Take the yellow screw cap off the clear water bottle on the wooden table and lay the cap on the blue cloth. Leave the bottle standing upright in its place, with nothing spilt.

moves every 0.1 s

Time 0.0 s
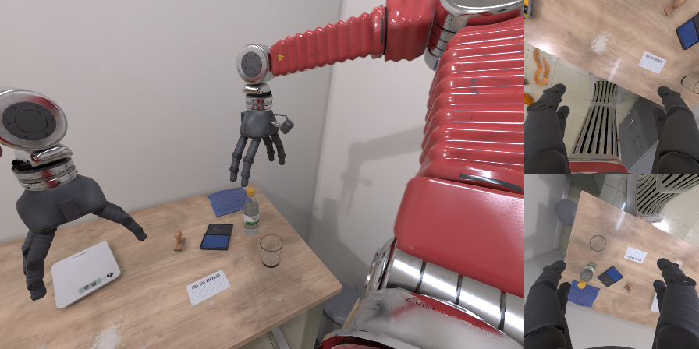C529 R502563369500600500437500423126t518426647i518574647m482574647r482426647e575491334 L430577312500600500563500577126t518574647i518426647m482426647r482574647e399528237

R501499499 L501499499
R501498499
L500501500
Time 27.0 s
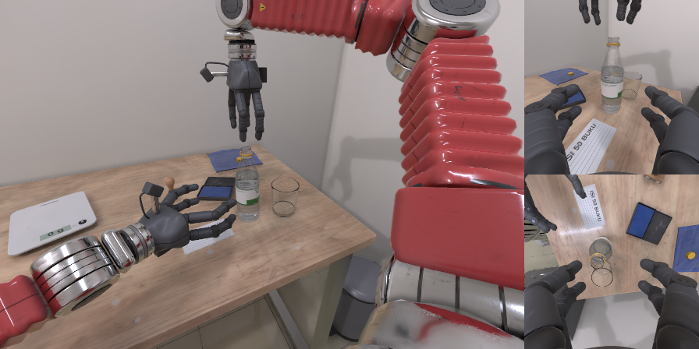C529 R493540376500600503468497595083t518450646i518549646m482549647r482451646e566495340 L476571342553513584585500447094t518555646i518445647m482445647r482556647e396568227

R501508479
R501505489
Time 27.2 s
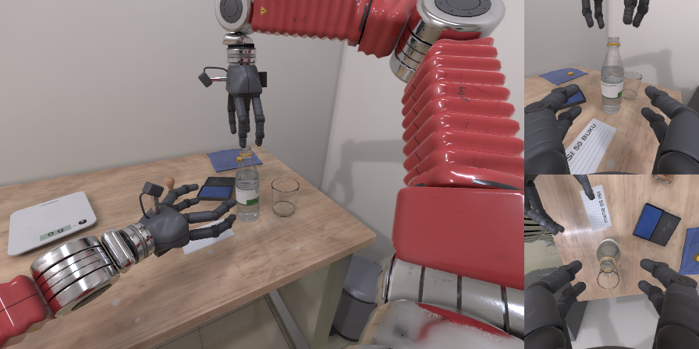C529 R493542371500600501468499595083t518450646i518549646m482549647r482451646e568495339 L476571342553513584585500447094t518555646i518445647m482445647r482556647e396568227

hold
hold
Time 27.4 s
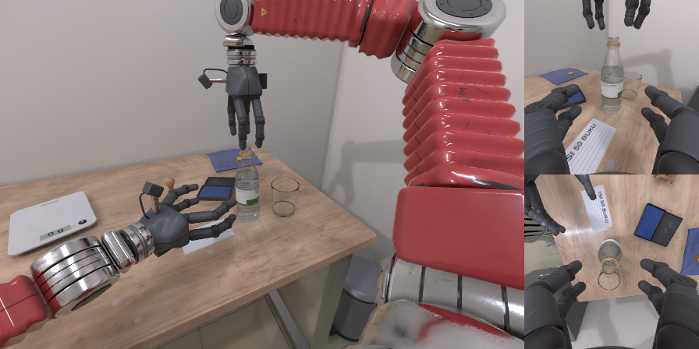C529 R493542370500600500468500595083t518450646i518549646m482549647r482451646e568496339 L476571342553513584585500447094t518555646i518445647m482445647r482556647e396568227

hold
R501507499t500502500i500499500m500499500r500501500
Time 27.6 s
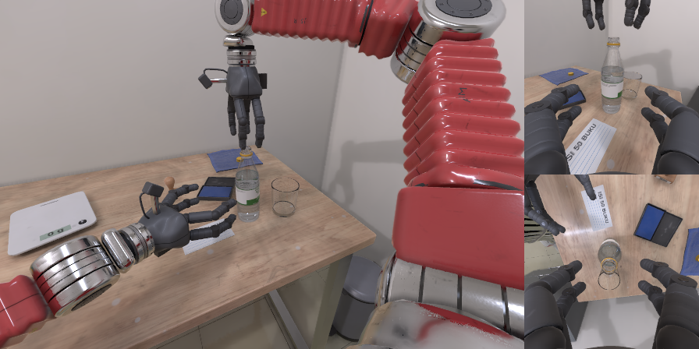C529 R493542371500600500468500595083t518450646i518549646m482549647r482451646e568496339 L476571342553513584585500447094t518555646i518445647m482445647r482556647e396568227

R501518499i500498500m500498500r500502500
R501529499
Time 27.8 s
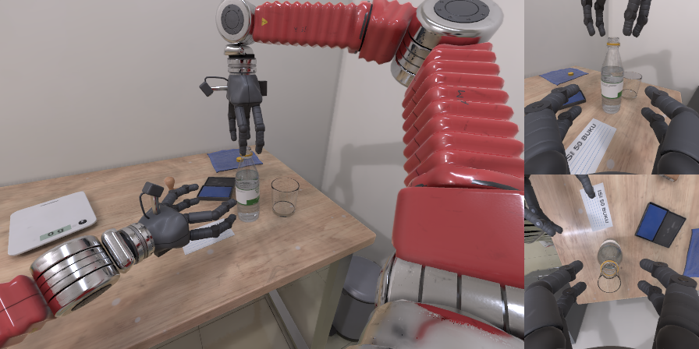C529 R493547370500600500468500595080t518452646i518548646m482548647r482452646e569497340 L476571342553513584585500447094t518555646i518445647m482445647r482556647e396568227

R501535499t500505500i500492500m500493500r500508500
R502539498t500500501i500498500m500499500r500502500
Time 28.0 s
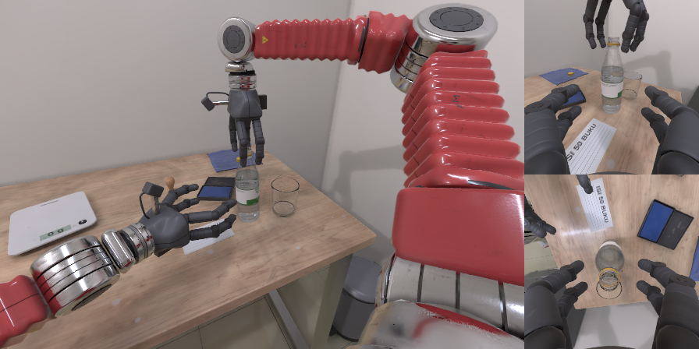C529 R493553370500600500468500595077t518453646i518546646m482546647r482454646e570500342 L476571342553513584585500447094t518555646i518445647m482445647r482556647e396568227

R502539499t500503500i500497500m500497500r500503500
R501533499499500501500t500503500i500497500m500496500r500503500
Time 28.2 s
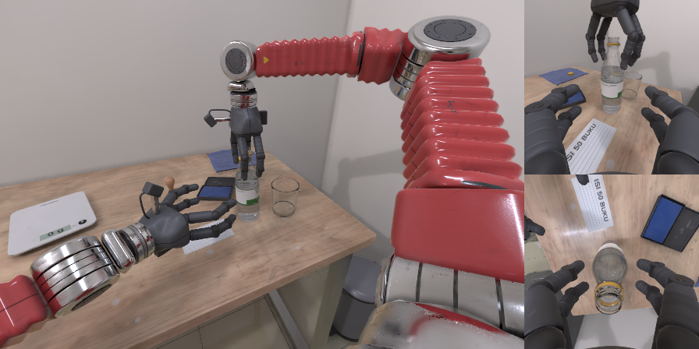C529 R494564370500600500467500595073t518455646i518544646m482545647r482456646e571503343 L476571342553513584585500447094t518555646i518445647m482445647r482556647e396568227

R500524499
R501517499m500498500
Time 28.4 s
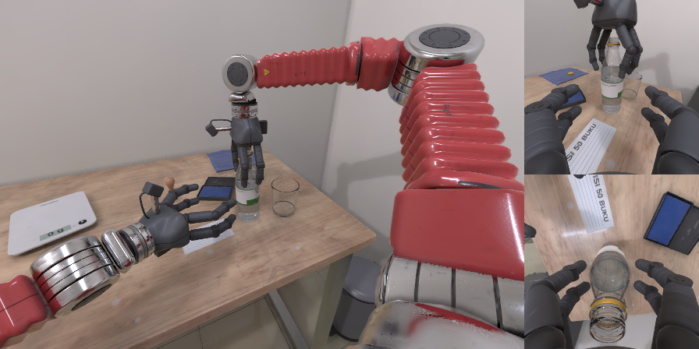C529 R494568370500600499468501595069t518457646i518542646m482542647r482458646e572505344 L476571342553513584585500447094t518555646i518445647m482445647r482556647e396568227

R501510499t500506500i500492500m500492500r500508500
R501504499t500501500i500499500m500499500r500501500
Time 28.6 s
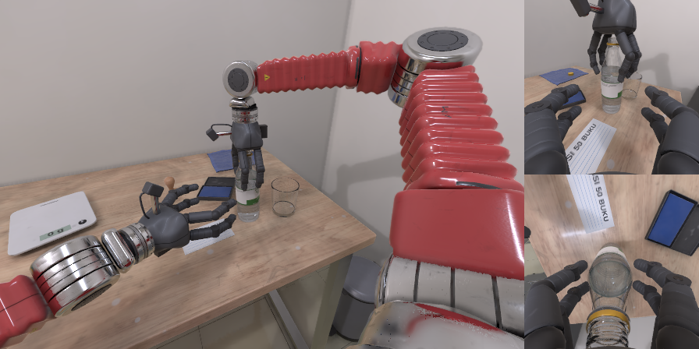C529 R494570370500600499468501595065t518458646i518540647m482540647r482460646e572506345 L476571342553513584585500447094t518555646i518445647m482445647r482556647e396568227

Rt500501500i500501500r500499500
Rt500499500m500503500
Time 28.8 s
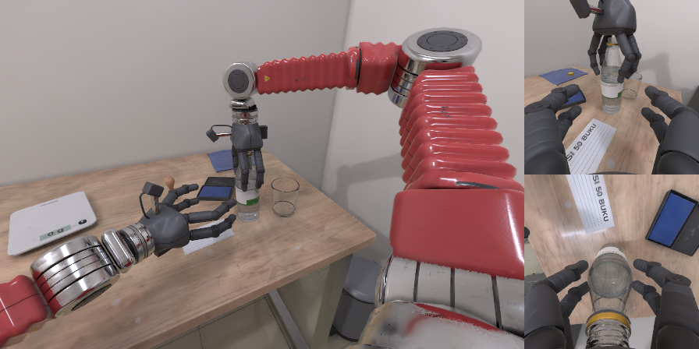C529 R494571370500600499468501595064t518459646i518539647m482539647r482461647e572506345 L476571342553513584585500447094t518555646i518445647m482445647r482556647e396568227

Rt500502500i500498500m500498500r500502500
Rt500505500i500493500m500493500r500507500
Rt500509500i500490500m500490500r500510500
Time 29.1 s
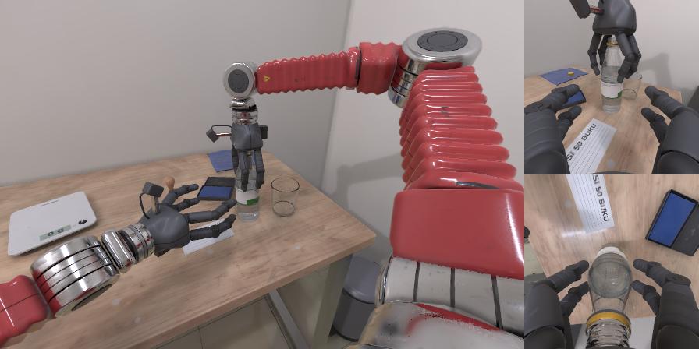C529 R494571370500600499468501595063t518460646i518539647m482539647r482461647e572506345 L476571342553513584585500447094t518555646i518445647m482445647r482556647e396568227

Rt500510500i500489500m500489500r500511500
Rt500511500i500489500m500489500r500499500
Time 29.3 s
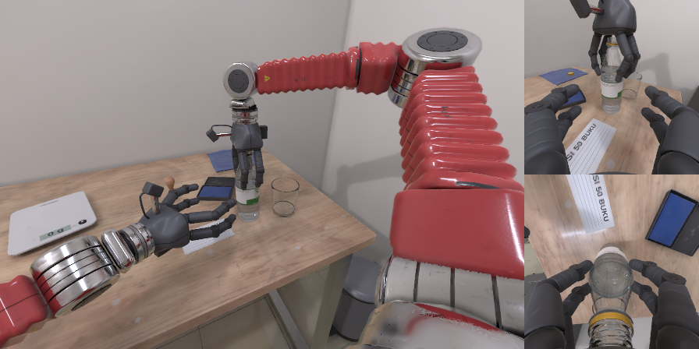C529 R494571370500600499468501595050t518467647i518532647m482532647r482467647e572506345 L476571342553513584585500447094t518555646i518445647m482445647r482556647e396568227

Rt500502499i500496499m500497499r500504499
Rt500506498i500490497m500490497r500512497
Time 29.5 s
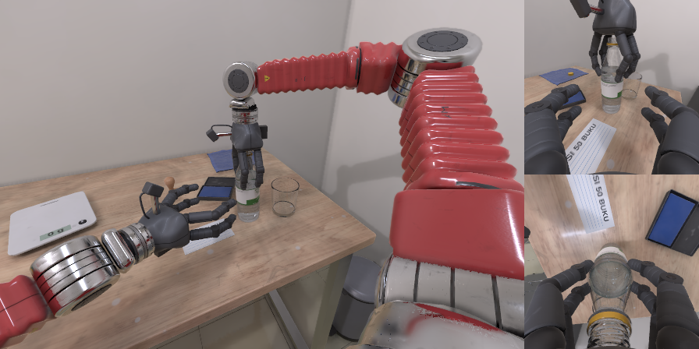C529 R494571370500600499468501595048t518467647i518531647m482530647r482466647e572506345 L476571342553513584585500447094t518555646i518445647m482445647r482556647e396568227

Rt500512496i500484495m500485495r500521495
Rt500513497i500482495m500483495
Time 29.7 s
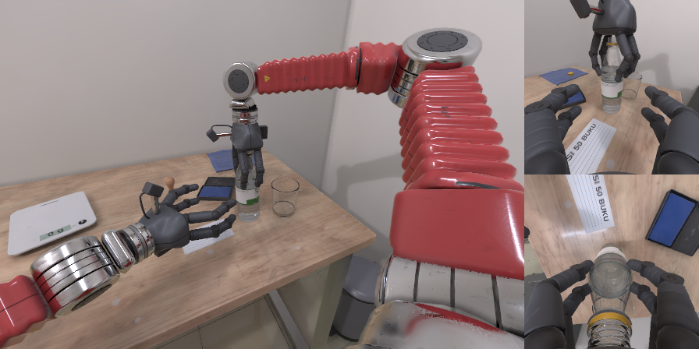C529 R494571370500600499468501595046t519468646i518530646m482530646r482468646e572506345 L476571342553513584585500447094t518555646i518445647m482445647r482556647e396568227

R500496500
R500493500
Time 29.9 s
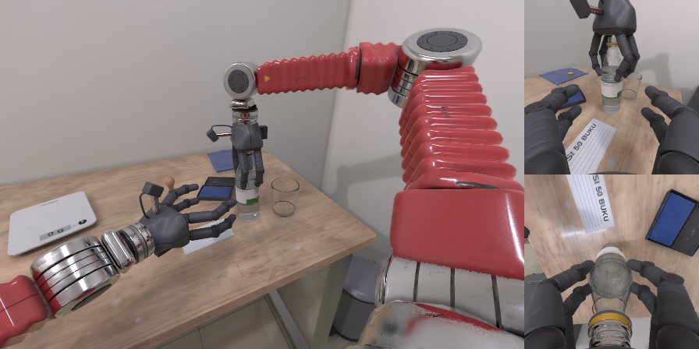C529 R494571370500600499468501595045t519469646i518530646m482529646r482469646e572506345 L476571342553513584585500447094t518555646i518445647m482445647r482556647e396568227

R500489499
R501486499e500499499
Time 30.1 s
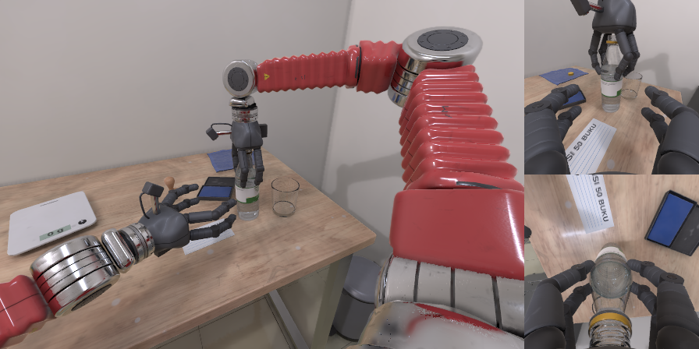C529 R494569370500600499468501595045t519469646i518530646m482529646r482470646e572506345 L476571342553513584585500447094t518555646i518445647m482445647r482556647e396568227

R501486499e500499499
R501487499e500498499
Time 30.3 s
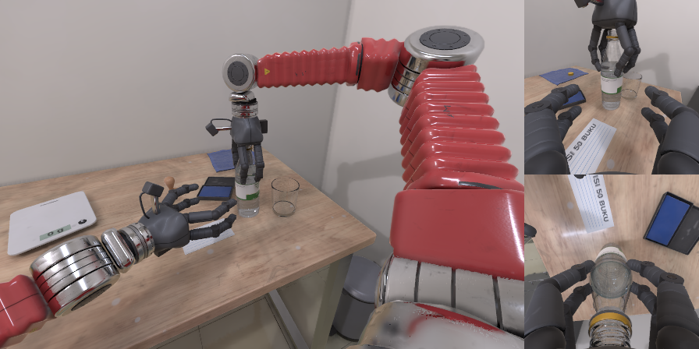C529 R494567370500600499468501595044t519469646i518529646m482529646r482470646e572505345 L476571342553513584585500447094t518555646i518445647m482445647r482556647e396568227

R500490499
hold
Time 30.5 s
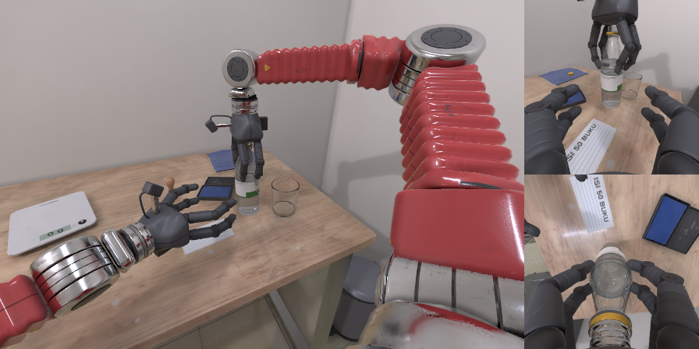C529 R494565370500600499468500595044t519469646i518529646m482529646r482470646e572505344 L476571342553513584585500447094t518555646i518445647m482445647r482556647e396568227

hold
hold
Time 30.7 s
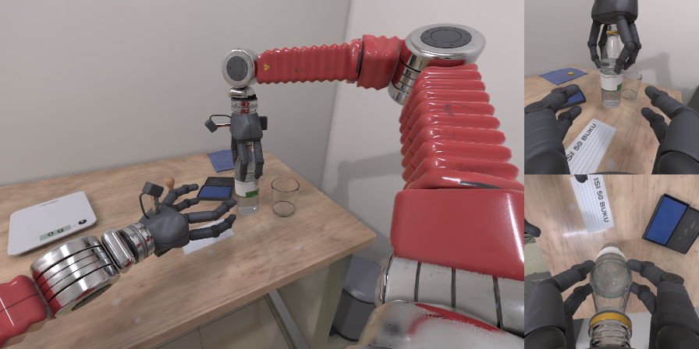C529 R493565370500600499468501595044t519469646i518529646m482529646r482470646e572505344 L476571342553513584585500447094t518555646i518445647m482445647r482556647e396568227

R502497503500502500500
R503497508500504500500
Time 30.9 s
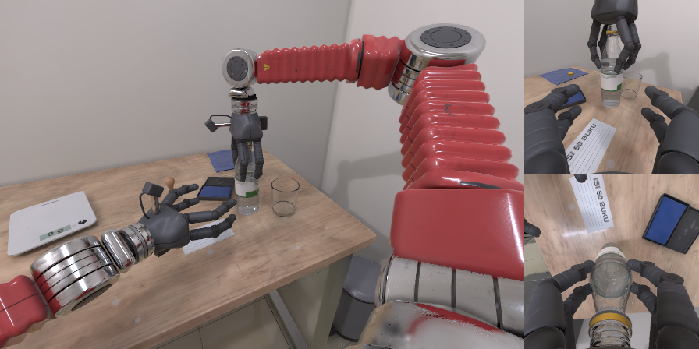C529 R494565371500600499468501595044t519469646i518529646m482529646r482470646e572505344 L476571342553513584585500447094t518555646i518445647m482445647r482556647e396568227

R504497514500507500500
R504498519501509500500
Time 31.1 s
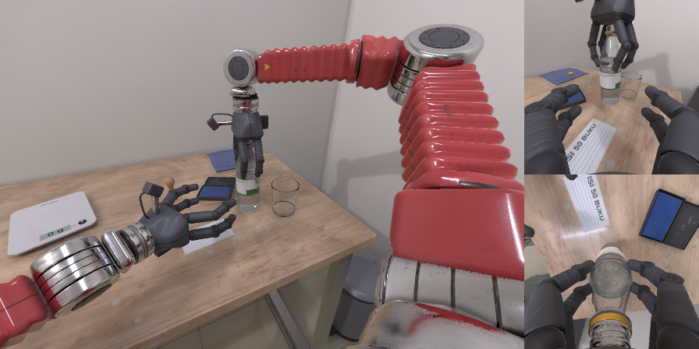C529 R494565373500600499473501596044t519469646i518529646m482529646r482470646e571505345 L476571342553513584585500447094t518555646i518445647m482445647r482556647e396568227

R505497525501512500500
R505497529500514500500
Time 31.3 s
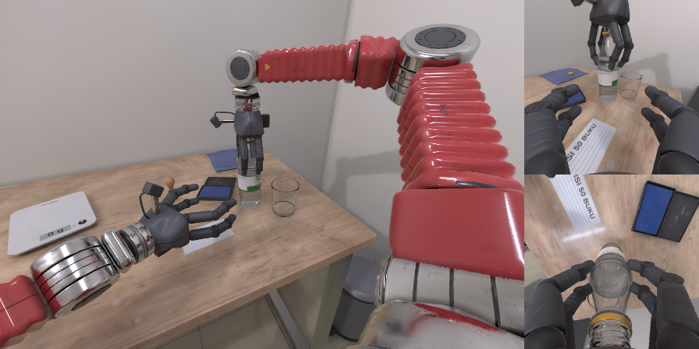C529 R495565379500600500481500598044t519469646i518529646m482529646r482470646e570505345 L476571342553513584585500447094t518555646i518445647m482445647r482556647e396568227

R506497535500516500500
R507497539501518500500
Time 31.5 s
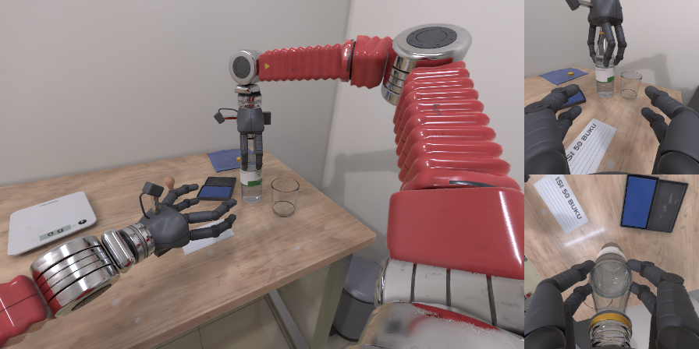C529 R496565386500600499492501600044t519469646i518529646m482529646r482470646e568505346 L476571342553513584585500447094t518555646i518445647m482445647r482556647e396568227

R508497541501519500500
R508497541501520500500
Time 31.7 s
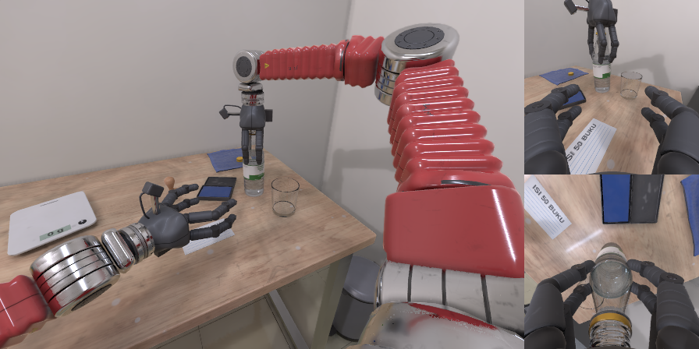C529 R497565395500600500506500600044t519469646i518529646m482529646r482470646e564505347 L476571342553513584585500447094t518555646i518445647m482445647r482556647e396568227

R507497536501518499500
R506497533501515500500
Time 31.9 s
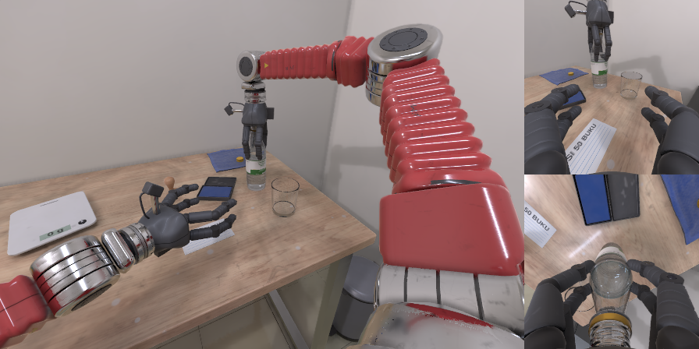C529 R499565403500600500519500598044t519469646i518529646m482529646r482470646e560505348 L476571342553513584585500447094t518555646i518445647m482445647r482556647e396568227

R505500527501513500500
R505504522501510500500
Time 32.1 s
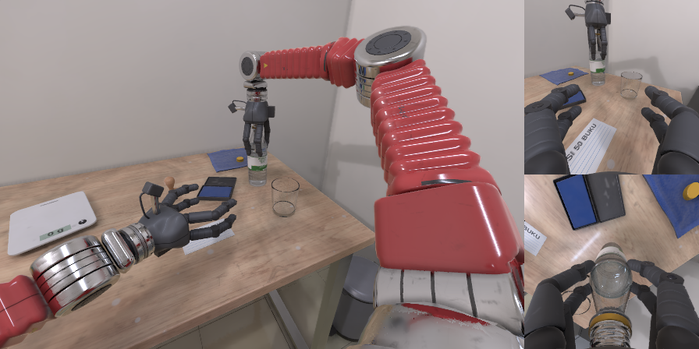C529 R500566409500600500529500596044t519469646i518529646m482529646r482470646e556506349 L476571342553513584585500447094t518555646i518445647m482445647r482556647e396568227

R504507516501508500500
R502509511501505500500
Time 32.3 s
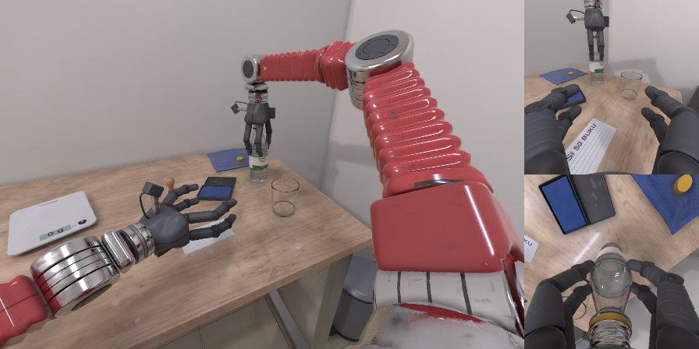C529 R500568413500600500534500594044t519469646i518529646m482529646r482470646e554507350 L476571342553513584585500447094t518555646i518445647m482445647r482556647e396568227

R502508505500503500500
R501504501
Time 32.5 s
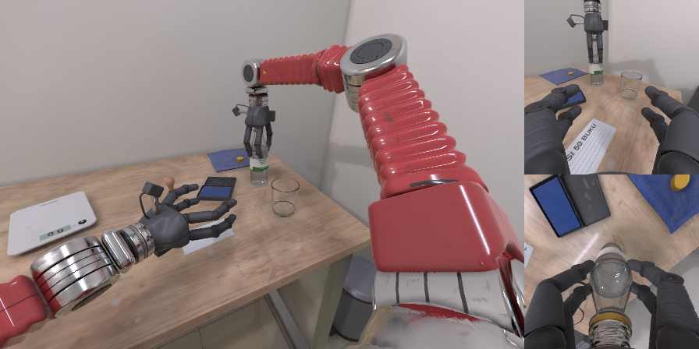C529 R500570414500600500537500593044t519469646i518529646m482529646r482470646e552508351 L476571342553513584585500447094t518555646i518445647m482445647r482556647e396568227

R501500499
R501498499501500500500
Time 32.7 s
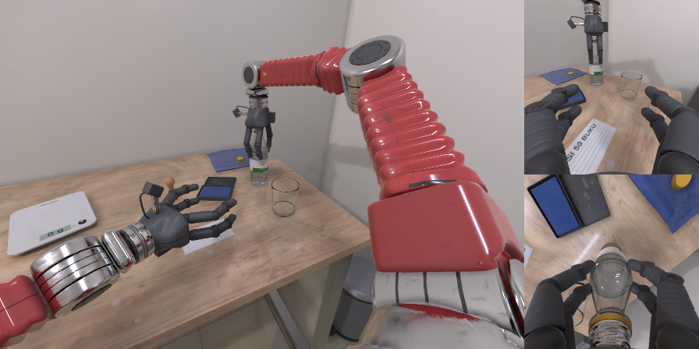C529 R500571414500600500537500593044t519469646i518529646m482529646r482470646e552509351 L476571342553513584585500447094t518555646i518445647m482445647r482556647e396568227

hold
hold
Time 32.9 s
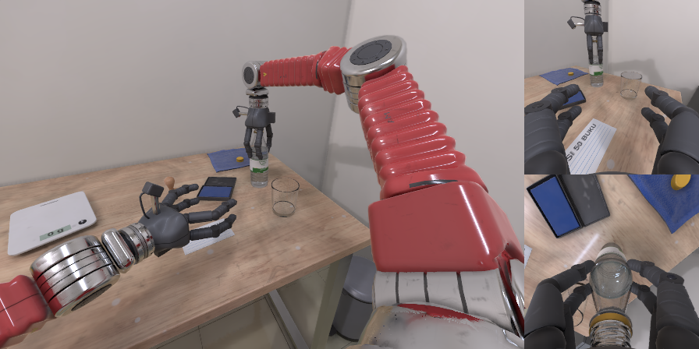C529 R500571415500600500537499593044t519469646i518529646m482529646r482470646e553509351 L476571342553513584585500447094t518555646i518445647m482445647r482556647e396568227

R501499499t500508498i500487497m500488497r500513497
Rt500503499i500496499m500496499r500505499
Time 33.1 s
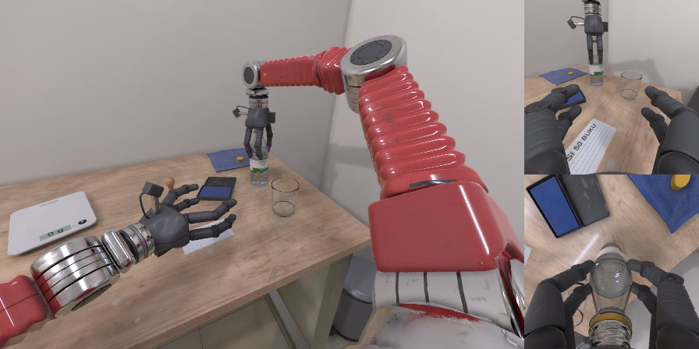C529 R501571415500600500537499593044t519469646i518529646m482529646r482470646e553509351 L476571342553513584585500447094t518555646i518445647m482445647r482556647e396568227

Rt500499500i500501500m500501500r500499500
hold
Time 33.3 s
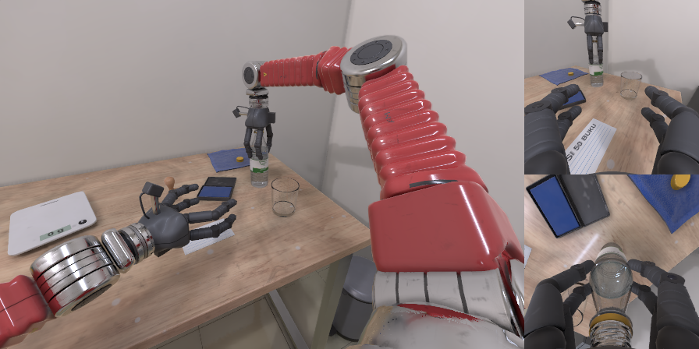C529 R501571415500600501537499593047t519468646i518531646m482531646r482469646e553509351 L476571342553513584585500447094t518555646i518445647m482445647r482556647e396568227

Rt500499500r500499500
Rt500499500i500499500m500500499
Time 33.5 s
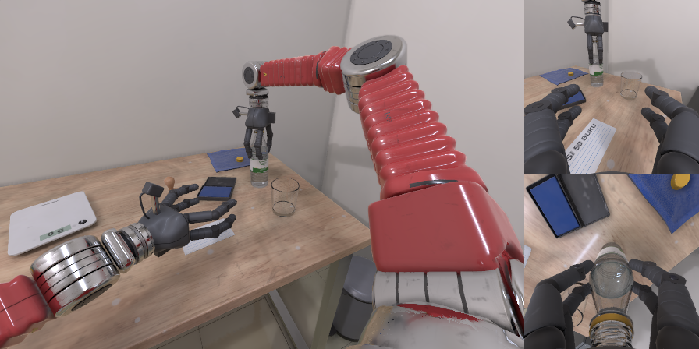C529 R501571415500600501537499593049t519467646i518532646m482532646r482468646e553509351 L476571342553513584585500447094t518555646i518445647m482445647r482556647e396568227

Rt500497500i500502500m500502500r500497500
Rt500494500i500506500m500506500r500494500
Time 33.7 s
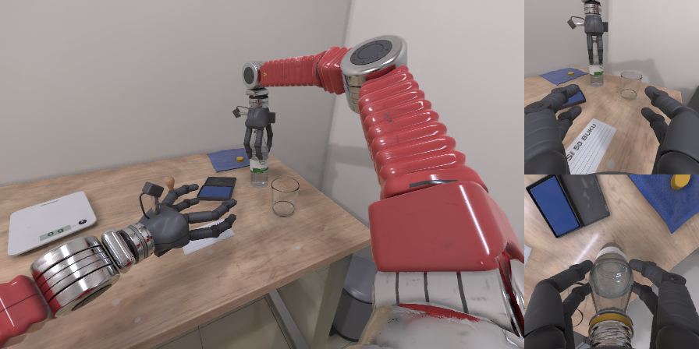C529 R501571415500600501537499593051t519466646i518533646m482533646r482467646e553509351 L476571342553513584585500447094t518555646i518445647m482445647r482556647e396568227

Ri500507500m500507500r500494500
R500498499t500498500m500506500r500497500
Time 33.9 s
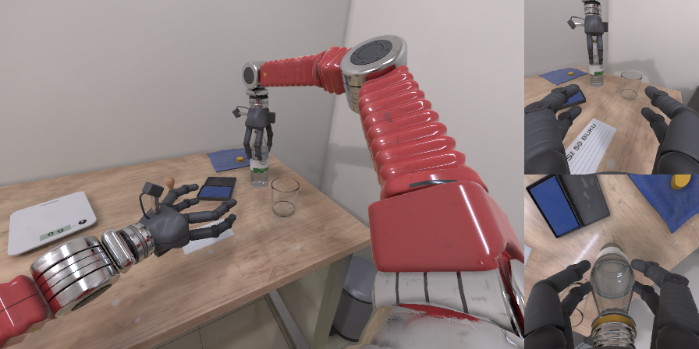C529 R501571414500600501537499593057t519463646i518536646m482535646r482464646e553509351 L476571342553513584585500447094t518555646i518445647m482445647r482556647e396568227

R500497499t500499500m500503500r500498500
R501493499t500496500i500504500m500504500r500496500
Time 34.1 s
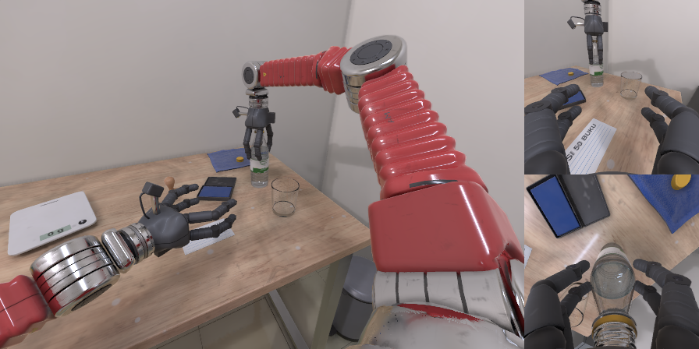C529 R500571414500600500537499593061t519461646i518539646m482539646r482462646e553509351 L476571342553513584585500447094t518555646i518445647m482445647r482556647e396568227

R501487499t500493500i500507500m500507500r500492500
R501478500t500492500i500508500m500508500r500491500
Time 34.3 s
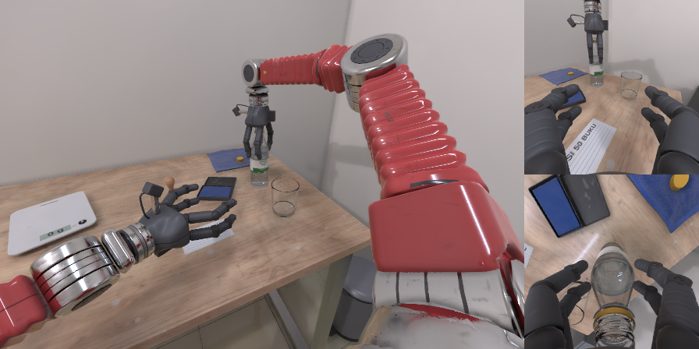C529 R501570414500600500537499593065t519459646i518541646m482541646r482460646e553508350 L476571342553513584585500447094t518555646i518445647m482445647r482556647e396568227

R500470500
R500462499
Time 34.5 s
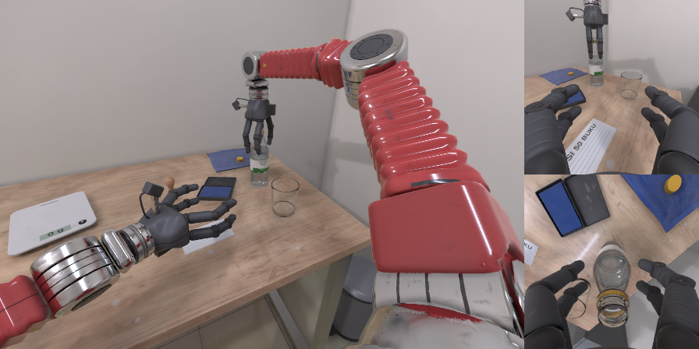C529 R501563415500600501537499593077t519453646i518546646m482547646r482453646e551506350 L476571342553513584585500447094t518555646i518445647m482445647r482556647e396568227

R501456499
R501454499
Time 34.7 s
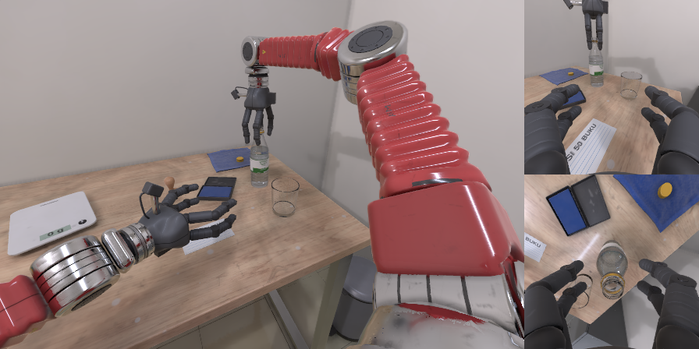C529 R500557414500600501537499593078t519453646i518547646m482547646r482452646e549504348 L476571342553513584585500447094t518555646i518445647m482445647r482556647e396568227

R501456499
R500463499
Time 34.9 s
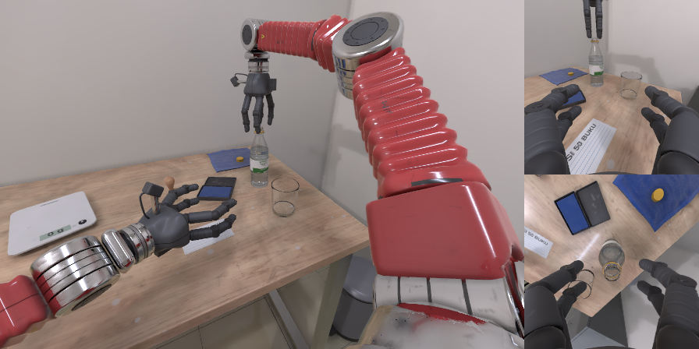C529 R500545414500600501537499593079t519453646i518547646m482548646r482452646e546501347 L476571342553513584585500447094t518555646i518445647m482445647r482556647e396568227

R501474499
R501485500
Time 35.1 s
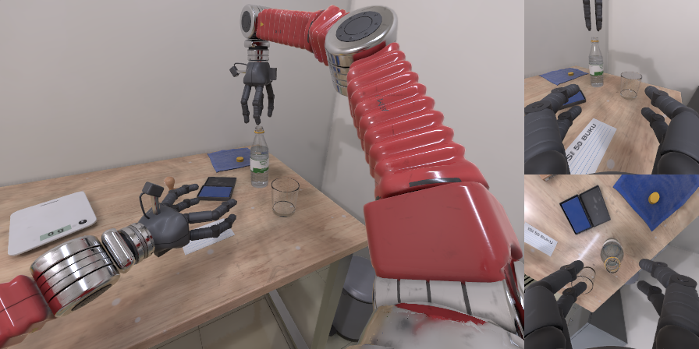C529 R500541414500600501537499593079t519453646i518547646m482548646r482452646e543500347 L476571342553513584585500447094t518555646i518445647m482445647r482556647e396568227

hold
hold
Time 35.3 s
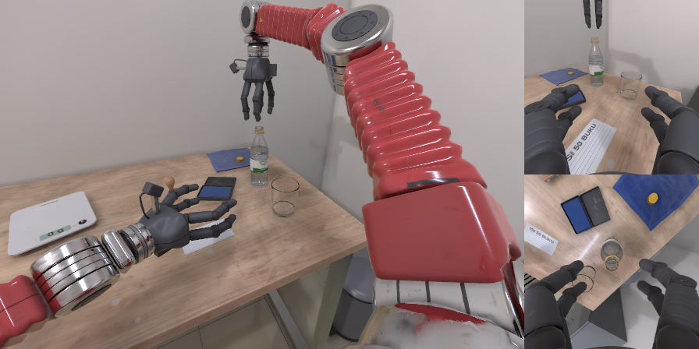C529 R500538415500600500537499593079t519453646i518547646m482548646r482452646e542500346 L476571342553513584585500447094t518555646i518445647m482445647r482556647e396568227

R501499499
hold
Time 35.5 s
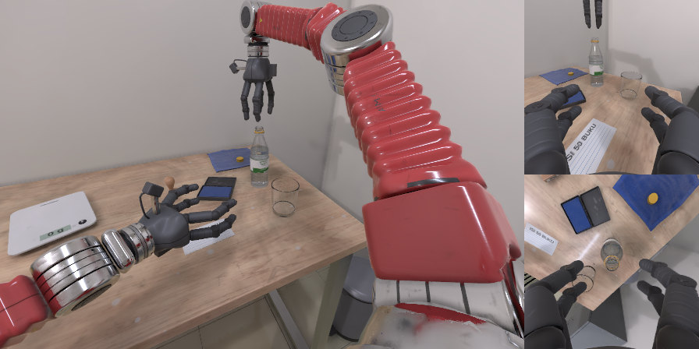C529 R500538414500600500537499593079t519453646i518547646m482548646r482452646e542500346 L476571342553513584585500447094t518555646i518445647m482445647r482556647e396568227

hold
hold
